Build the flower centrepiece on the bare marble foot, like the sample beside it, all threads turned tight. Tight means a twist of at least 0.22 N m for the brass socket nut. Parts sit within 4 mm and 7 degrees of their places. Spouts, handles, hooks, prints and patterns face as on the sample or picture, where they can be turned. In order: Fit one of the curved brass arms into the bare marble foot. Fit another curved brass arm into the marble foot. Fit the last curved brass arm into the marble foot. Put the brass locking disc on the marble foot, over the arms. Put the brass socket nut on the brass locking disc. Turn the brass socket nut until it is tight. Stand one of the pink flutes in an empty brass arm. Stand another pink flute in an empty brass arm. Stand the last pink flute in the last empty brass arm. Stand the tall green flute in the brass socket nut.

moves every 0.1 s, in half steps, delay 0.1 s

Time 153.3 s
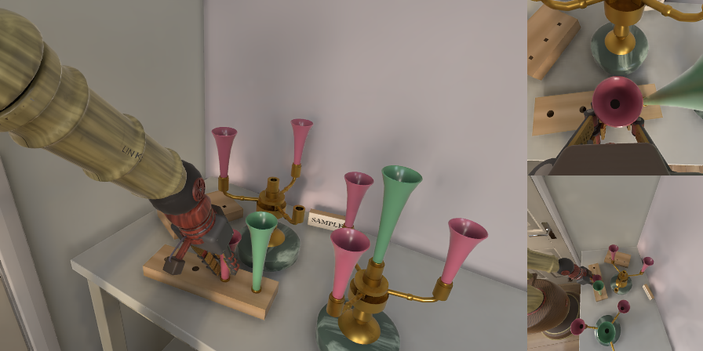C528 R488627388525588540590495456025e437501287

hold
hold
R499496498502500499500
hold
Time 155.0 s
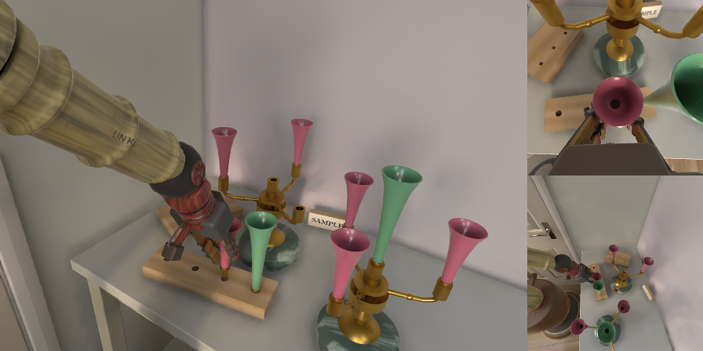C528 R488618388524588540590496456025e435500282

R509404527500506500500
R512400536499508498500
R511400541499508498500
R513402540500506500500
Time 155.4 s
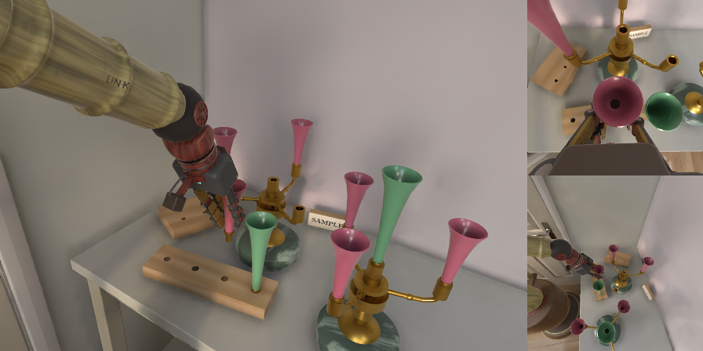C528 R490596396527588538587495452025e434498279

R517400539500506500500
R530402532499508498500
R544408525499510498500
R566428510499510498500
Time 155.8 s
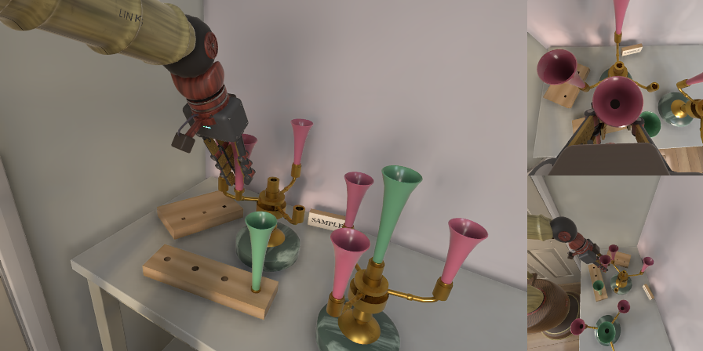C528 R494578402529589536585494447025e435496282

R586448493501510497500
R597472476501508497500
R596490466499508498500
R582514469499508498500
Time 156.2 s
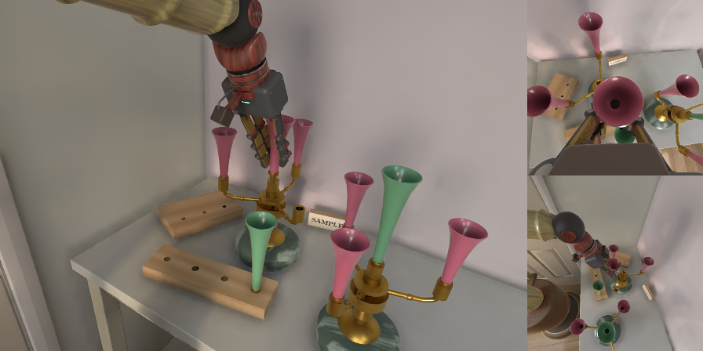C528 R515569400531589534581494442025e439496288

R563532475
R535540484
R512536492
R501520496
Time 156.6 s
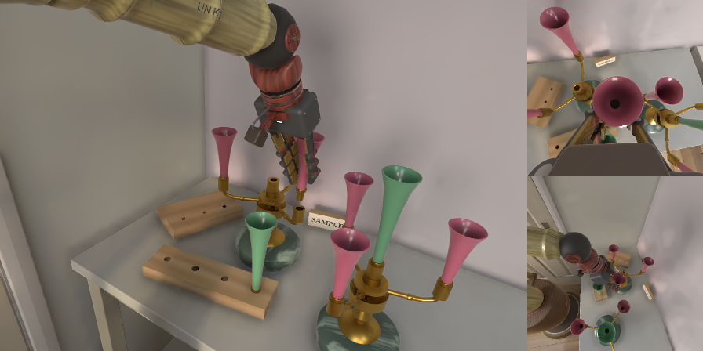C528 R524576397532589533580493440025e441496291

hold
hold
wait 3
R499498498
R500502500501502497500
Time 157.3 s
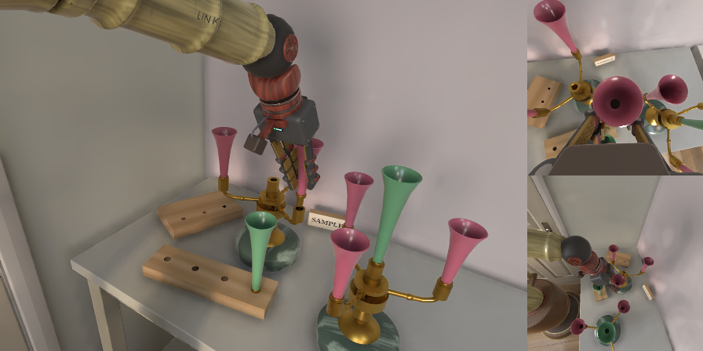C528 R524578396533588533580493440025e441496291

R501506502
R500508500501500497500
R499508498
R501506497
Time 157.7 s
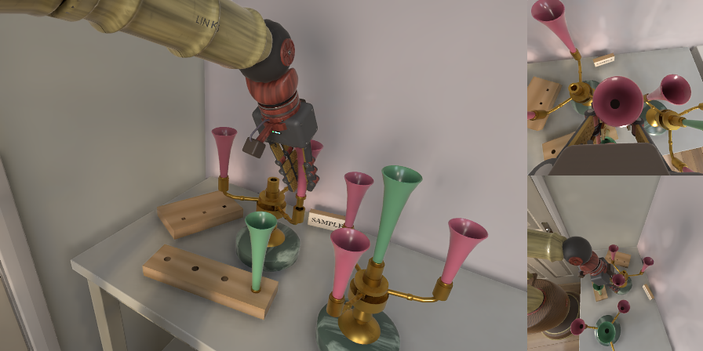C528 R524580397534588533579492439025e441497291

R501506497
R501508497
R499508498
R499506498
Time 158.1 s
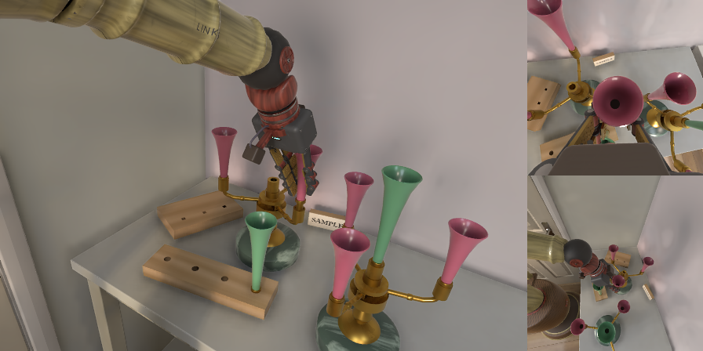C528 R524582397535588533579492440025e442497292

R499506498
R499508498
R499506498
R499508498
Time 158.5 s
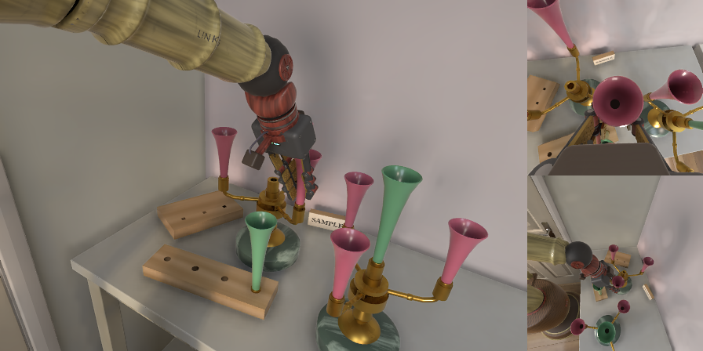C528 R524584397535588533579492439025e442497292

R499506498
hold
hold
R499496498
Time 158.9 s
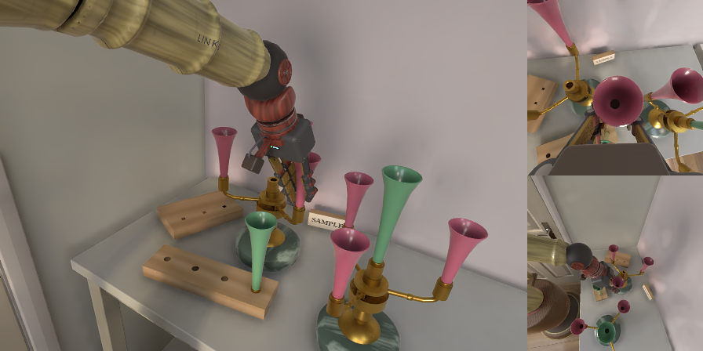C528 R524586397535588534579492439025e442497292

hold
hold
hold
R499498498502500499518
hold
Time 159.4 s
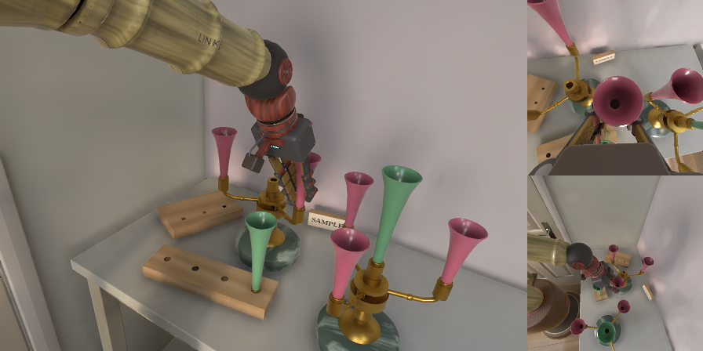C528 R524586397535588533579492440024e442497292

R499498498500500500500
hold
hold
hold
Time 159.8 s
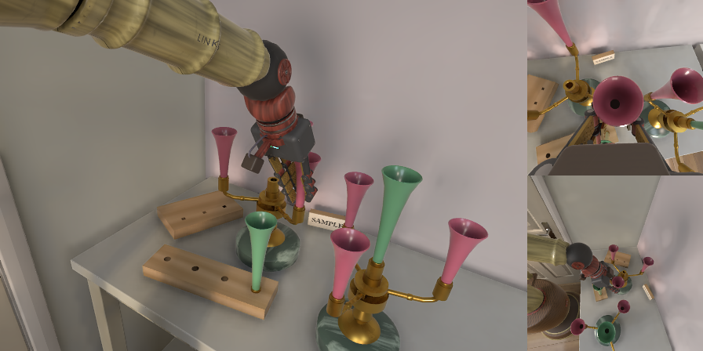C528 R524586397535588533579491439027e442497292

hold
hold
hold
R501496497
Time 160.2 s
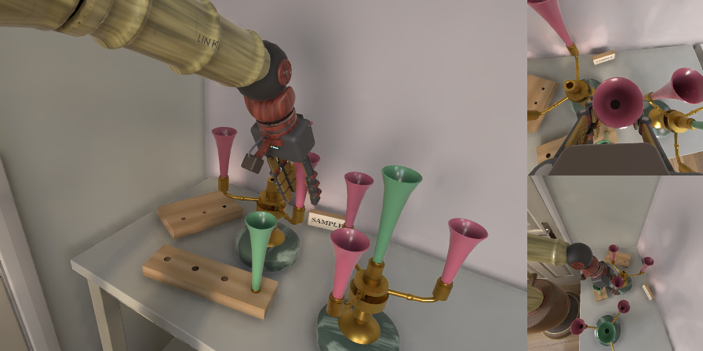C528 R524586397535588533579492439044e442497292

hold
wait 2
R485488480500500500503
R470478461
R459464446
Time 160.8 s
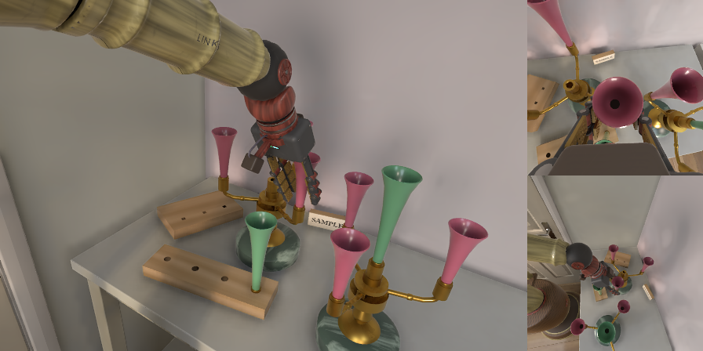C528 R522585395535588533579492439044e439497288

R453462440
R448468437502500499500
R443476435502498499500
R435486431504498501500
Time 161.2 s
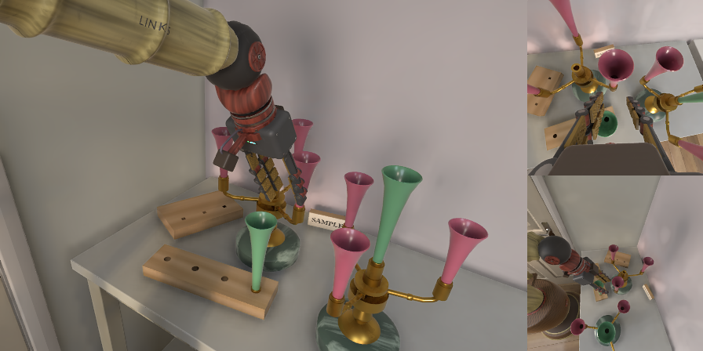C528 R513579384535587534579492439047e431497277

R431500430504498501500
R438530438506496500500
R453558452506496500500
R474582471506496500500
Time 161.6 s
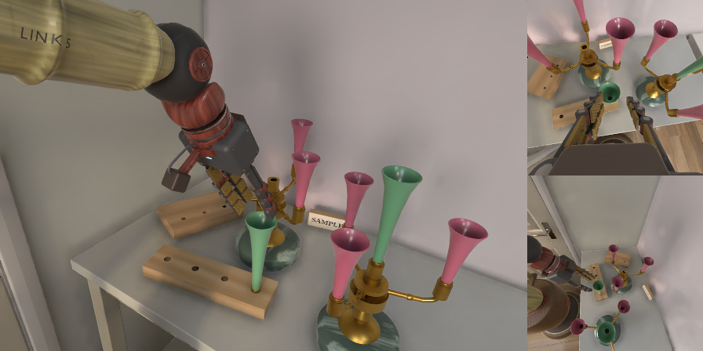C528 R498582369536585539581493441047e418502256

R490592489506496500500
R504588505
R511574515502498499500
R517550520
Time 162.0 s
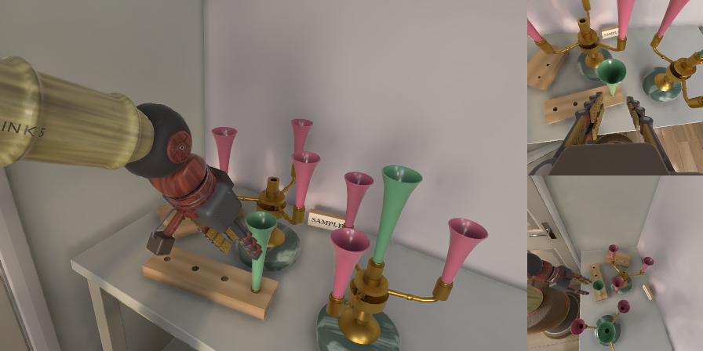C528 R496599368535583543582495443047e419503258

R516526518502500499500
R509508510
hold
hold
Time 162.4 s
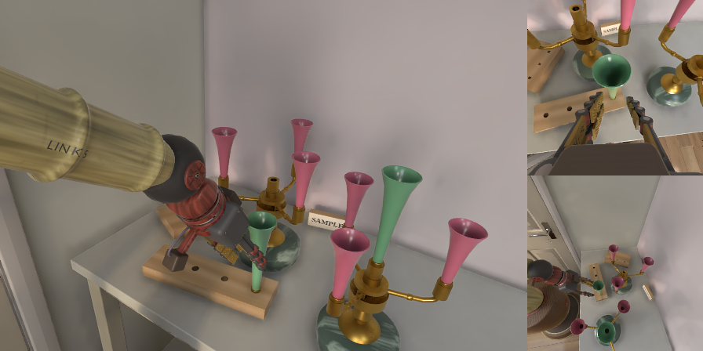C528 R499607372535583544582495443047e423502265

hold
R509506514
R516514529
R520520535
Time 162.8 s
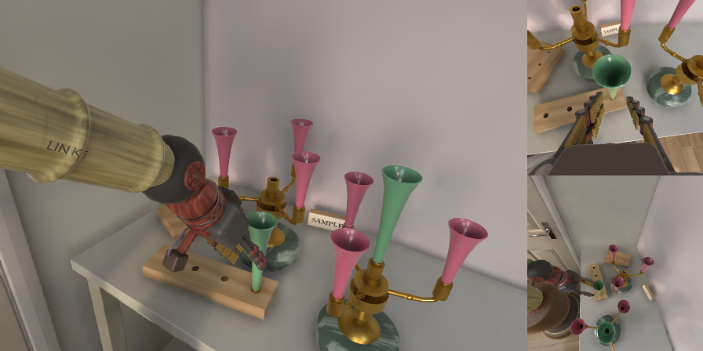C528 R499607374535583544582495443047e426501269

R521518533
R519516525
R517510520
R509504510
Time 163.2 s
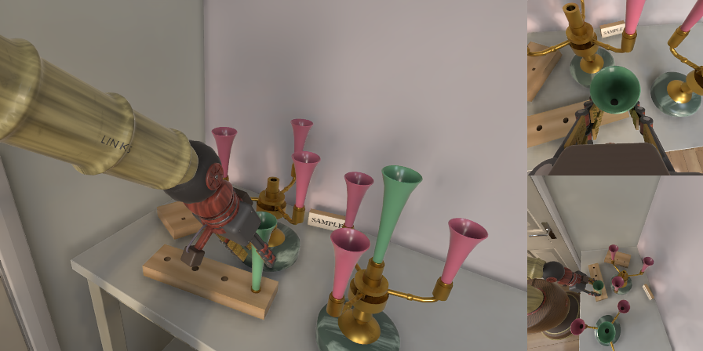C528 R503611380535583544582495443047e431501276

hold
hold
hold
R499498498500500500480
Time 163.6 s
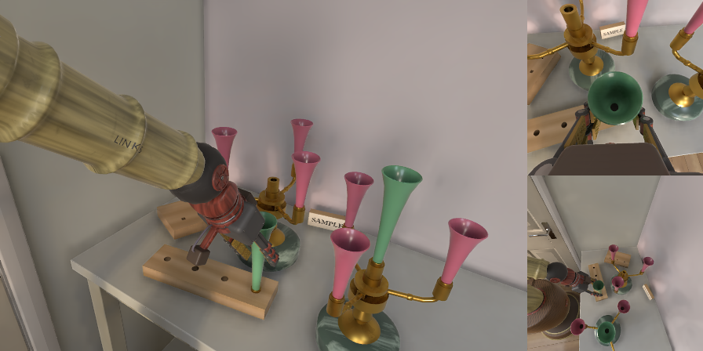C528 R505612382535583544582495443047e432500278

hold
hold
R501496497
hold
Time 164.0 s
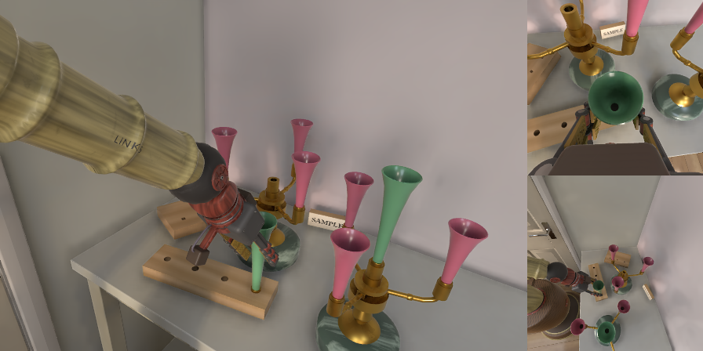C528 R504612382535583544582495443045e432501278

hold
hold
hold
hold
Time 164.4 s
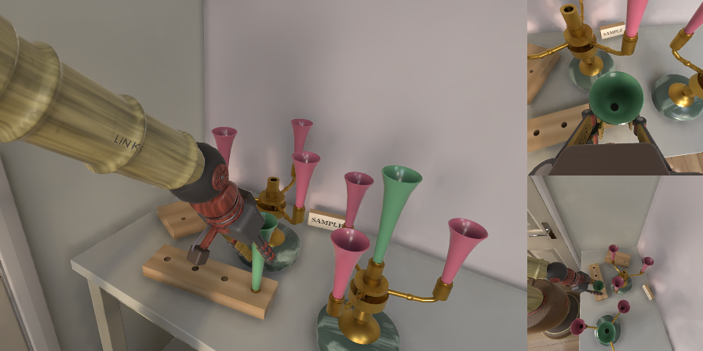C528 R505612382535583544582495443031e432500278

hold
R499478498
R499456498
R500436500
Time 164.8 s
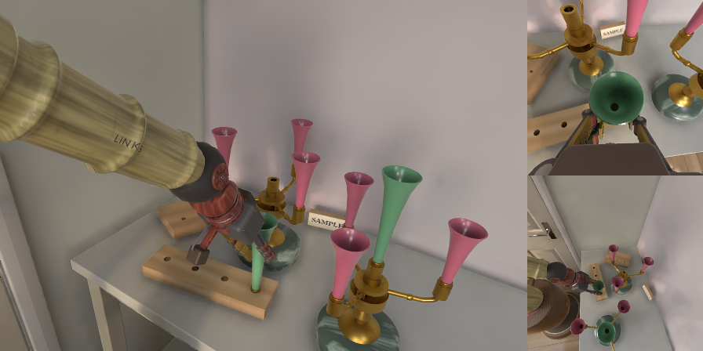C528 R505611382535583544582495443030e432500277

R499426504
R492418521500498500500
R484412541500496500500
R480412555500496500500
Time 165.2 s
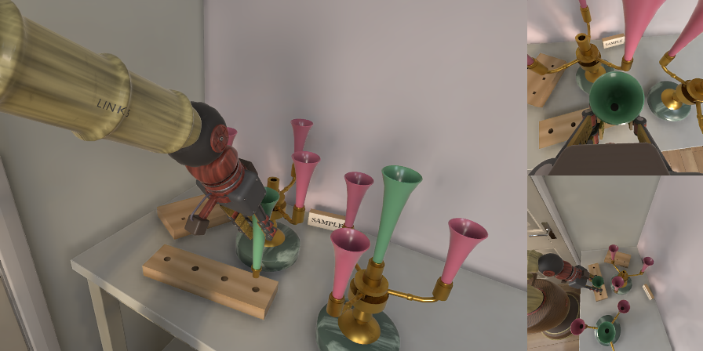C528 R504597384535583544582495443030e429499272

R480412559502494499500
R478414560502494499500
R477412558502494499500
R479414557
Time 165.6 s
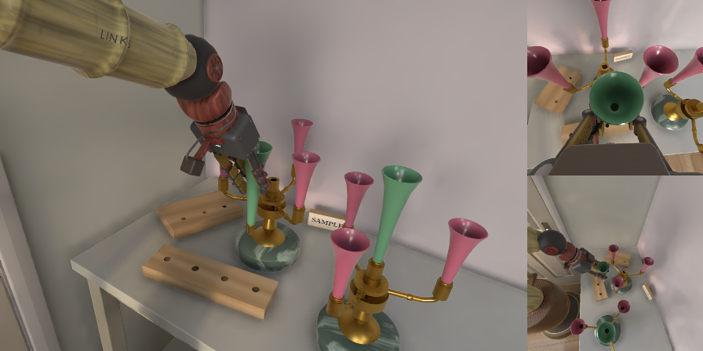C528 R499579396534583545584495446030e431497275

R484414560502496499500
R493416563502494499500
R509422565502492499500
R536440560502494499500
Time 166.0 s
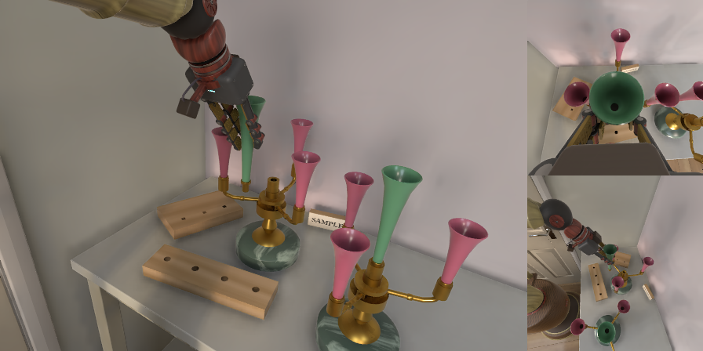C528 R496559411532583546586494449030e436495285

R564464553502494499500
R571500538
R560526522502498499500
R534536508
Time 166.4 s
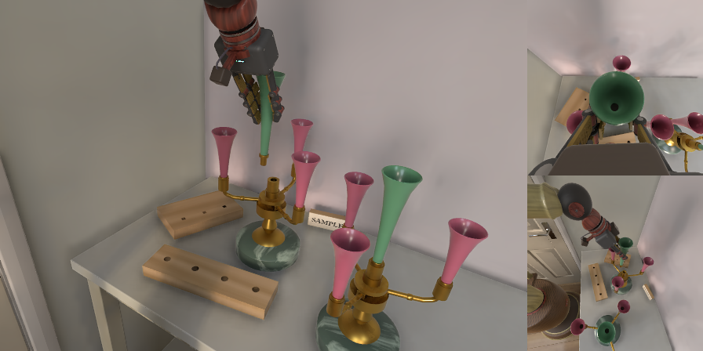C528 R507554421530583547588495453030e441496295

R512530498
R500518494
hold
hold
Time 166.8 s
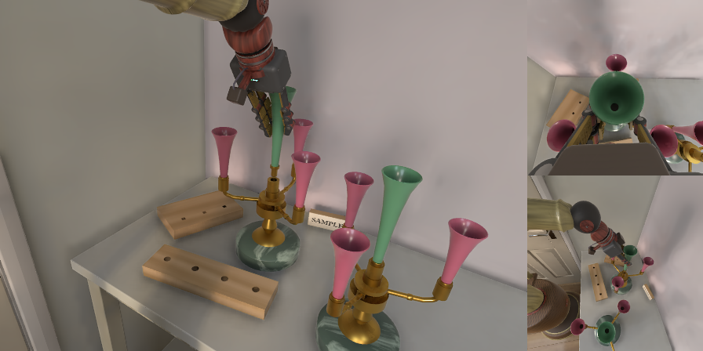C528 R511562423531583547588494453030e443497297

hold
hold
R501500497
R501504497
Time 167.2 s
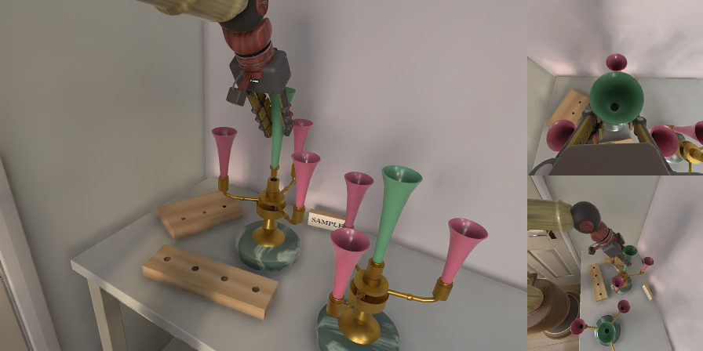C528 R511562423531583547588494453030e443497297

R501506497
R501506496
R501506496
R501506496
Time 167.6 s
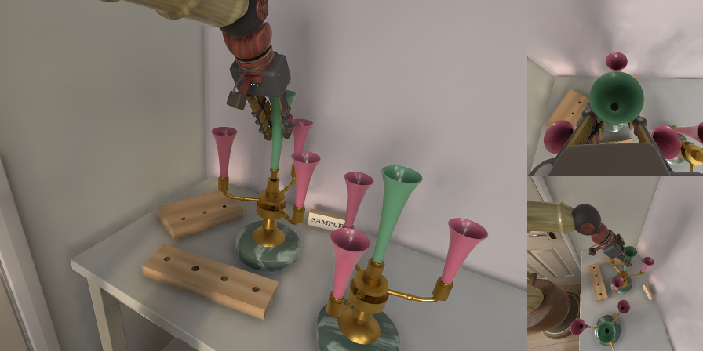C528 R511564423531583547588494453030e443497298

R501506496
R501506496
R501506497
R501506497
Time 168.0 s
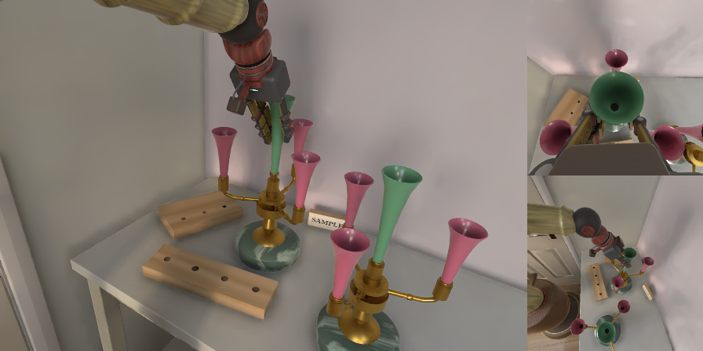C528 R511566423531583547588494453030e443497298

R499506496
R499504496
R501504496
R501506497
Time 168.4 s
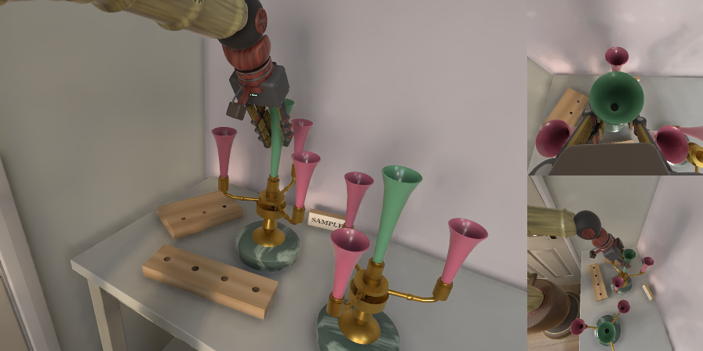C528 R511568423531583547588494453030e443497298

hold
hold
R501500496500498500517
hold
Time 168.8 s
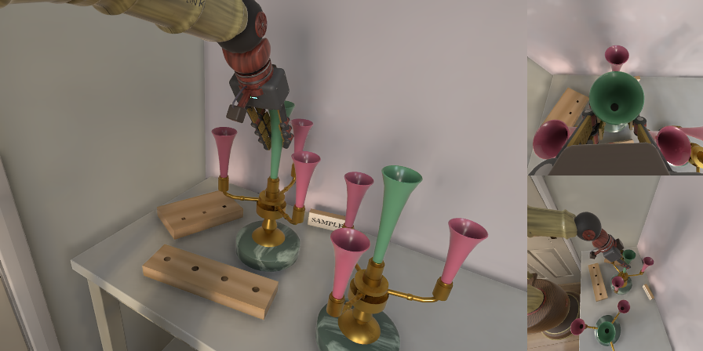C528 R511569423531583547588494453030e443497298

R501500496500500500500
R501500497
hold
hold
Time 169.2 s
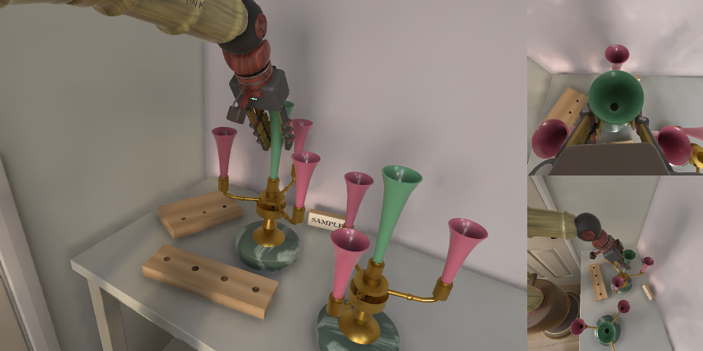C528 R511569423531583547588494453041e443497298

R497492492
R487482475
R476470453
R468458435
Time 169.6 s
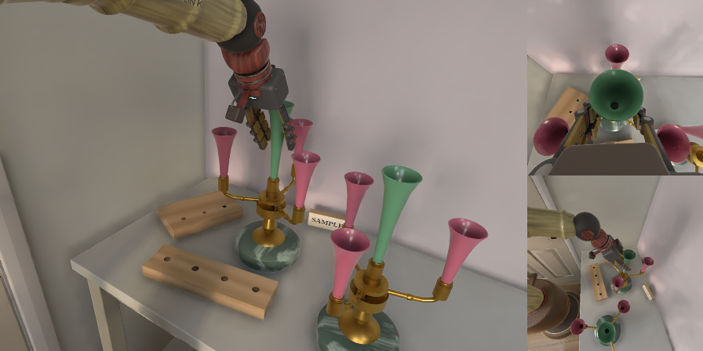C528 R510568421531583547588494453049e442497296

R464450428
R468434435
R474418446
R479410456
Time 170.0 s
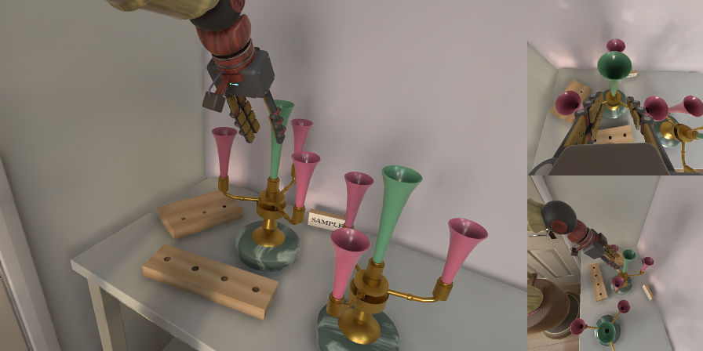C528 R503558407531582548588494453049e435496282

R482414464
R487430475
R492450482
R499472490
